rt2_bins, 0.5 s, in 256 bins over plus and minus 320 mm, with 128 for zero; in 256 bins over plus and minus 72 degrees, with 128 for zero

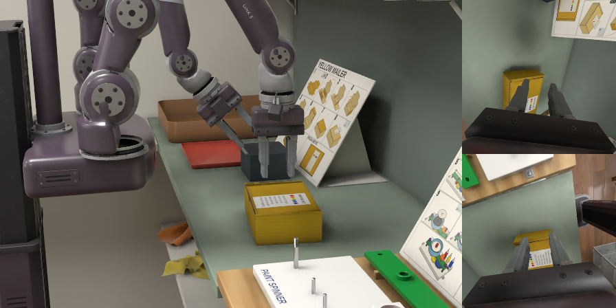R 368 -231 172, 0 0 -100, -99 12 0, 40. L 376 59 174, 64 -8 -76, 76 -10 64, 40. Base. Camera -5 -1613 584, 19 95 -26, 98 -21 -2

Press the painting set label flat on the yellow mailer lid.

1 128 128 128 128 128 128 146 128 128 128 128 128 128 148 128 128 128
